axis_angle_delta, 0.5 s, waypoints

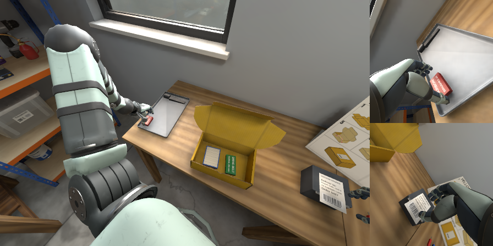R 458 -311 169, 18 9 -98, 88 42 21, 40, tips 12 13 104, 17 66 105, 3 65 105, -11 66 102. L 382 511 45, 0 1 -100, -96 -29 -1, 75, tips 13 5 104, 18 -83 106, 4 -83 106, -10 -83 102. Base. Head 37 52. Camera 113 46 624, 49 38 -78, 61 -79 0

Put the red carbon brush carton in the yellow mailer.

right position: 0.0 0.0 0.0; rotation: 0.98 -0.18 -0.01 0.1; thumb: 0.0 0.0 0.0; index: 0.0 0.0 0.0; middle: 0.0 0.0 0.0; ring: 0.0 0.0 0.0
left position: 0.1 0.1 -2.8; rotation: 0.11 -0.99 0.03 0.1; thumb: 0.0 0.0 0.0; middle: 0.0 0.0 0.0; ring: 0.0 0.0 0.0
base: 0.0 0.0 0.0
